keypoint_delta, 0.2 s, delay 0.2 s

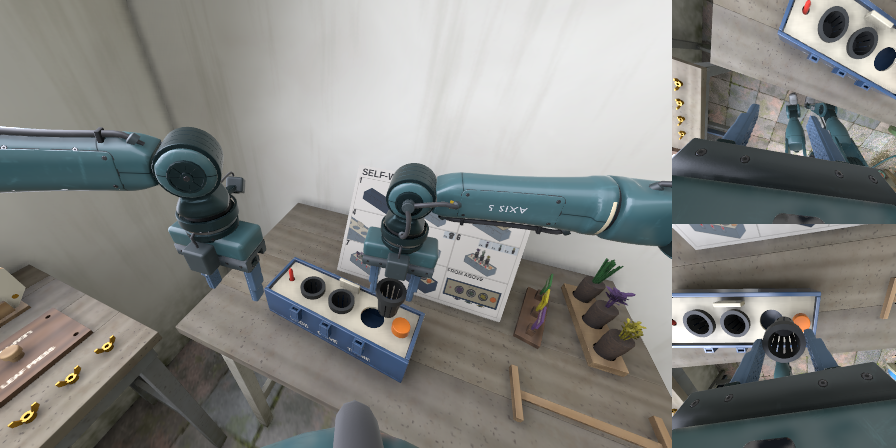R 102 393 309, 0 100 0, 96 0 -29, 55. L -159 331 267, -1 100 1, 95 2 -30, 67. Base. Head 4 38. Camera 574, 0 62 79, 100 0 0

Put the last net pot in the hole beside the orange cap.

R500500500504500499495500502 L500500500504500499495500502 B495448594
